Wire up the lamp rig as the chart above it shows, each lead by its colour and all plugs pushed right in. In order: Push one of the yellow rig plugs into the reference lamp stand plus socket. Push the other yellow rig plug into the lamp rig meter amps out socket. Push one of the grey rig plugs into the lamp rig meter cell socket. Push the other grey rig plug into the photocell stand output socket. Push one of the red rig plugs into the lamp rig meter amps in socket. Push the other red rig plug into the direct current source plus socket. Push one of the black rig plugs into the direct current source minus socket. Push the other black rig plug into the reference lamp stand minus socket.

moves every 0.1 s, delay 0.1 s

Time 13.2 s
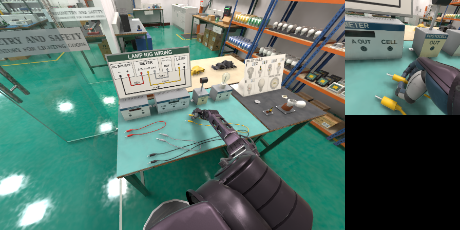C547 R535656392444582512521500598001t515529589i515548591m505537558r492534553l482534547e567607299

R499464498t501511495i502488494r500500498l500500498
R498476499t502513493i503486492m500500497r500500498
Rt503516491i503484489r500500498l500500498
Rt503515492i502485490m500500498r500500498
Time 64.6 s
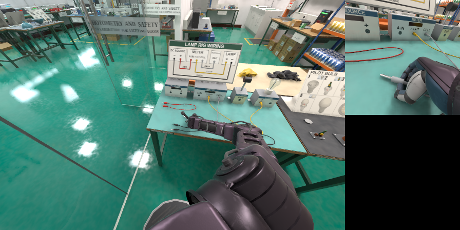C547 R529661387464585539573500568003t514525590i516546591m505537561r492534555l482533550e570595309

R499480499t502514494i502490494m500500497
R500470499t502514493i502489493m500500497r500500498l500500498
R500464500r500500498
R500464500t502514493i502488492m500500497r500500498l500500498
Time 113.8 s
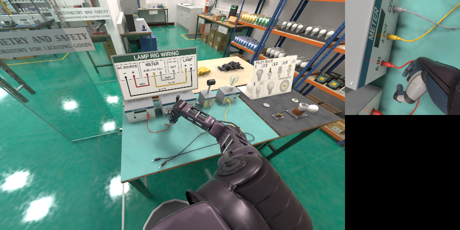C547 R491643379423550539557581509012t514522591i514557592m505537562r492534555l482533550e555602311

hold
hold
hold
hold
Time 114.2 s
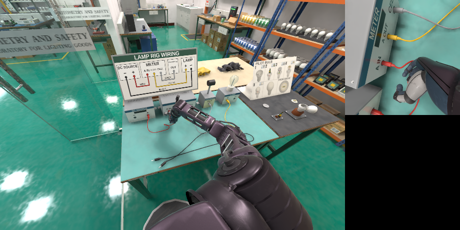C547 R491643379423551539558581509012t514522591i514557592m505537562r492534555l482533550e559602312

hold
hold
hold
R500497495501496498500
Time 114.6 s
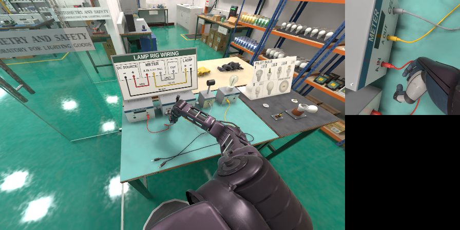C547 R491643379423551539558581509012t514522591i514557592m505537562r492534555l482533550e558602312

R501495491501491496500
R501493486502487494500
R501492483502484493500
R500492481503482493500
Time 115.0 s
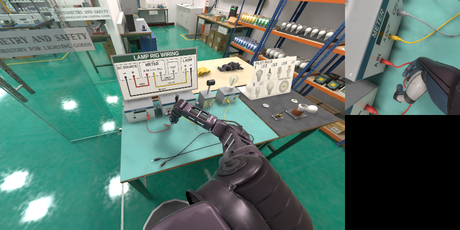C547 R492641375422554530561577518012t514522591i514557592m505537562r492534555l482533550e560600312

R500493481503481493500
R500494481504482493500
R500494481504482493500
R500495481505482493500
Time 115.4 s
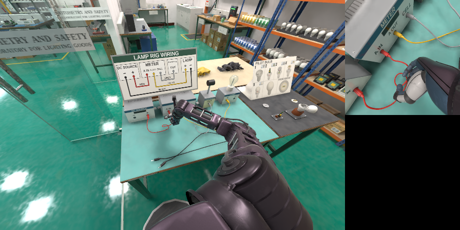C547 R492639367422561514561570536012t514522591i514557592m505537562r492534555l482533550e565597312

R500497481505481494500
R500498481505481494500
R500499481505482494500
R500498481506482495500
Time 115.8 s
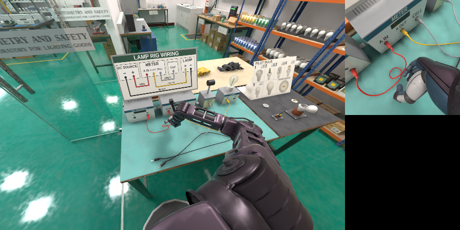C547 R492638360426567499555562556012t514522591i514557592m505537562r492534555l482533550e569593311

R499499480507482496500
R500500480507482496500
R500501481507482496500
R500501481507482496500
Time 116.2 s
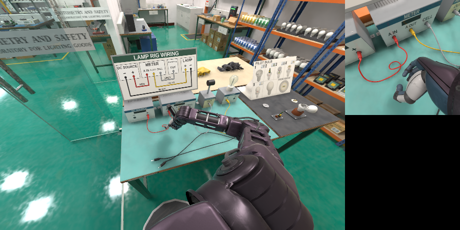C547 R493638352432573488543552573012t514522591i514557592m505537562r492534555l482533550e573591310

R499501480507482497500
R499501481508482498500e511489498
R499502481508482499500
R500502481508481499500
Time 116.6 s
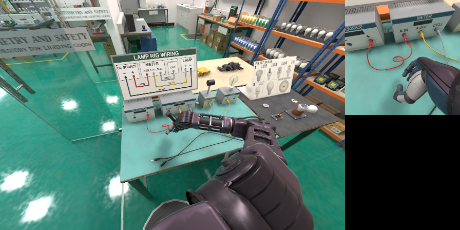C547 R493639344439577480525543587012t514522591i514557592m505537562r492534555l482533550e576588309

R500502480508481499500
R500503480508482499500
R500503480508482500500
R499504480507482501500
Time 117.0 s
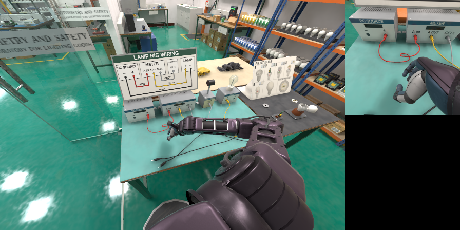C547 R493640337446580474503532595012t514522591i514557592m505537562r492534555l482533550e580584308

R500504481508482501500
R500505480508482502500
R500506480508482502500
R500507480507482503500
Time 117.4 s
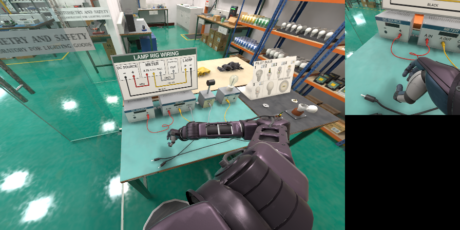C547 R494642329452582470478522595012t514522591i514557592m505537562r492534555l482533550e583582306

R499508481507482503500
R500509481507482503500
R500510481507482504500
R500511480506482505500
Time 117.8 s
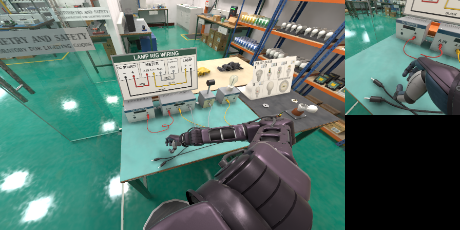C547 R494645321456584467455511588012t514522591i514557592m505537562r492534555l482533550e585581305

R500511481506483505500
R500509484505485504500
R500507488504489503500
R499504494502494502500
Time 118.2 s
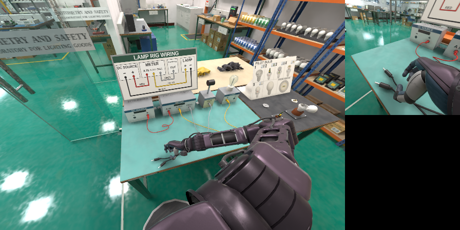C547 R494649315458584464436501577012t514522591i514557592m505537562r492534555l482533550e585581304

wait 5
R499500500
hold
hold
hold
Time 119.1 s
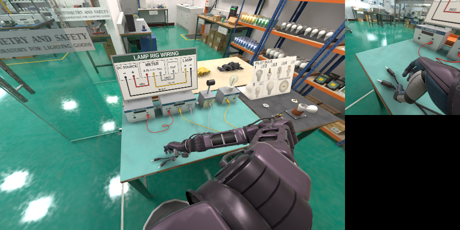C547 R494650314459583464433500575012t514522591i514557592m505537562r492534555l482533550e585581304

R493507492
R487514485
R486520483
R488522486
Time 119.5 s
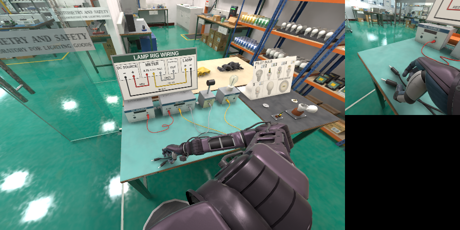C547 R491654310459583463433500575012t514522591i514557592m505537562r492534555l482533550e584585303

R491519492
R494514498
R497507501
hold
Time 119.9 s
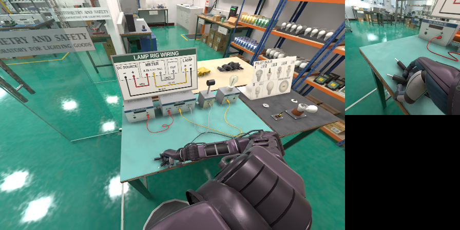C547 R488660308458583464433499575012t514522591i514557591m505537562r492534555l482533550e581593300

hold
hold
R499500500t500504500i500495500
R498500501
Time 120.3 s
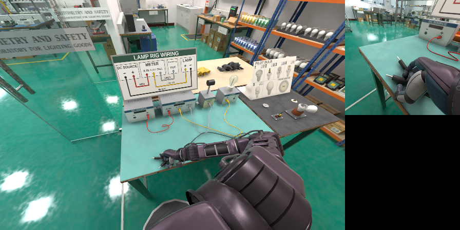C547 R488660308458583464433499575012t514522591i514556591m505537562r492534555l482533550e581594300

Rt500504500
Rt500503500i501495500
Ri501495500
Rt500499500i501495500
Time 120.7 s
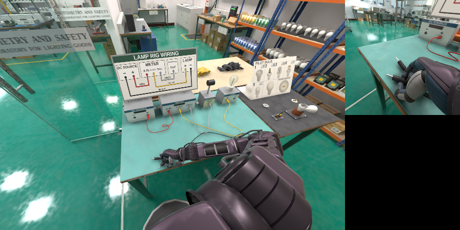C547 R488660308458583464433499575005t515526591i515551592m505537562r492534555l482533550e581594300

Rt500502498i500496498
Rt501512494i502488493m500500498r500500498l500500498
R500496499t503521488i504482487m500500497
R500491500t503522486i504480485r500500497
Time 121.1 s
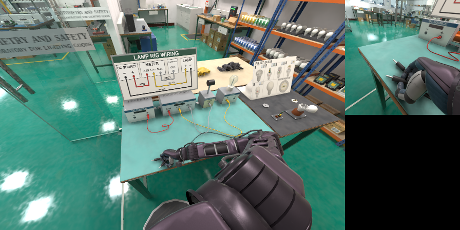C547 R488660308459583464433500575002t514527590i516547591m505537561r492534554l482533549e581594300

R499480500t503522486i504480485m500500497l500500498
R498471500r500500498
R498464500t503520488i504481486m500500497r500500498l501500498
R498465500t502517490i503484489r500500498l501501498
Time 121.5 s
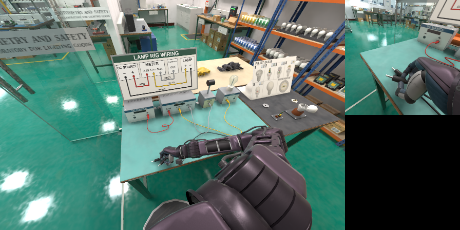C547 R488652308459584464434499575001t514528590i516548592m505537558r492533552l482533547e582590301

R498476500t503518488i504482487m500500497r500500498
Rt503520487i504480485r500500498l500500498
R499499499t504521486i505480484m500500498r500501498l500500498
Rm500501498
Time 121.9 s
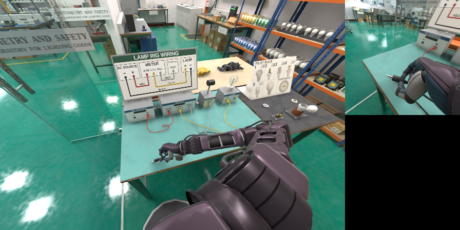C547 R488644308459583464433499575001t514528590i516548592m505537555r492533549l482534545e584584304

hold
Rt503521486r499501499l500501499
R498499501499502499500
R495497505498506498500
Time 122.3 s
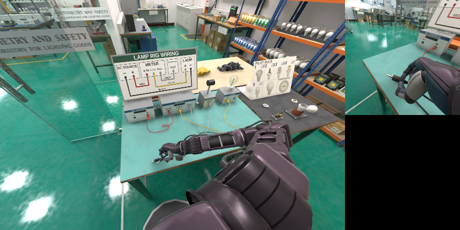C547 R488644308459583464434500575001t514528590i515548592m505538553r492535548l482534543e584584304

R491494509497510497500e493506503
R487492514496515495500r500501499e489510505
R485491517494518495500
R484492518493519495500
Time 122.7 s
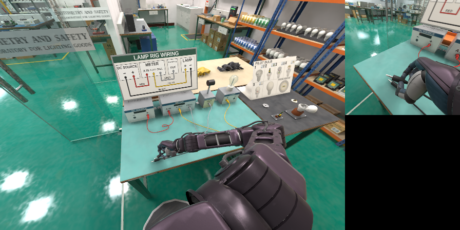C547 R484642313457584466446507584001t514528590i515548592m505538553r491535547l482535543e582587305

R484493518493519495500
R484494517493519495500
R484495517493519496500
R484496517493519496500
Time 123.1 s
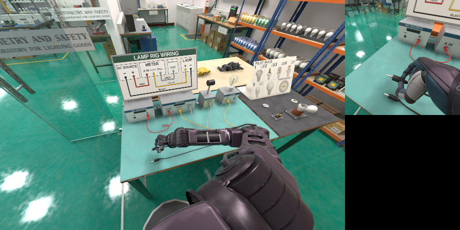C547 R478639320454583469470518594001t514529590i515548592m505538553r491536547l482535543e574594306

R484497518492518497500
R484498518492519497500
R485499517492519498500e474511507
R485499517492519499500e476503512
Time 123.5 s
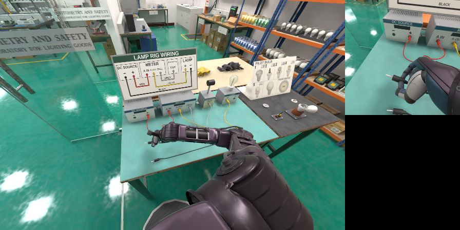C547 R472638327450582472495530595001t514529590i515548592m505538553r491536547l482535543e564601308

R485500517492518499500e477496516
R484501518492518500500e477492517
R485501518492519500500e478491517
R485501517492519501500e479490516
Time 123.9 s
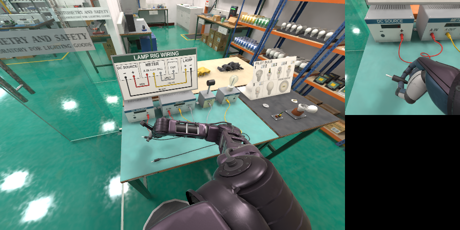C547 R466639335443579476519540589001t514529590i515548592m505538553r491536547l482535543e555601314

R485501517492519501500e480489515
R485501517492519502500e480488514
R485502517492518503500e481488513
R485502517493518503500e482493509
